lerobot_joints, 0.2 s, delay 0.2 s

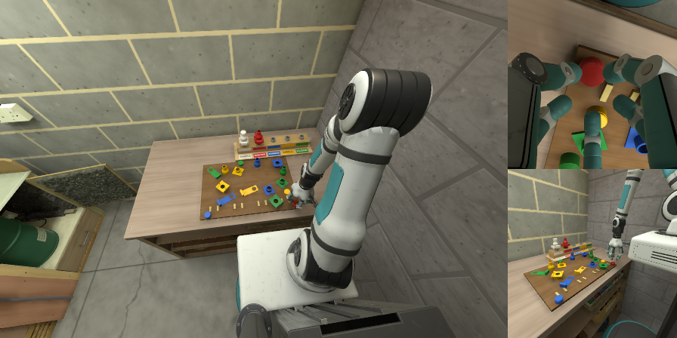R joints 18 24 142 1 14 -73, 363 -94 78, 0 0 -100, 58 81 0, 43, tips 0 -30 147, 28 -9 147, 17 24 146, -17 24 147, -28 -9 146. Torso joints 760. Base. Head -7 54. Camera 13 178 876, 58 -7 -81, -12 -99 0
{"j1.pos": 17.5, "j2.pos": 24.4, "j3.pos": 141.6, "j4.pos": 0.8, "j5.pos": 14.0, "j6.pos": -72.6, "grip.pos": 27, "thumb_x.pos": 0.0, "thumb_y.pos": -29.6, "thumb_z.pos": 146.7, "index_x.pos": 27.9, "index_y.pos": -9.1, "index_z.pos": 146.8, "middle_x.pos": 17.3, "middle_y.pos": 23.9, "middle_z.pos": 146.5, "ring_x.pos": -17.1, "ring_y.pos": 23.9, "ring_z.pos": 146.7, "little_x.pos": -28.2, "little_y.pos": -8.9, "little_z.pos": 146.4, "t1.pos": 760.0, "forward.pos": 0.0, "left.pos": 0.0, "turn_left.pos": 0.0, "pan.pos": -6.9, "tilt.pos": 54.3}

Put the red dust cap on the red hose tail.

{"j1.pos": 17.7, "j2.pos": 32.1, "j3.pos": 139.4, "j4.pos": 1.2, "j5.pos": 8.6, "j6.pos": -73.2, "grip.pos": 28, "thumb_x.pos": 0.0, "thumb_y.pos": -29.4, "thumb_z.pos": 146.7, "index_x.pos": 28.6, "index_y.pos": -9.7, "index_z.pos": 146.1, "middle_x.pos": 17.2, "middle_y.pos": 24.0, "middle_z.pos": 146.4, "ring_x.pos": -17.2, "ring_y.pos": 24.3, "ring_z.pos": 146.5, "little_x.pos": -28.3, "little_y.pos": -8.8, "little_z.pos": 146.4, "t1.pos": 760.0, "forward.pos": 0.0, "left.pos": 0.0, "turn_left.pos": 0.0, "pan.pos": -6.9, "tilt.pos": 54.3}
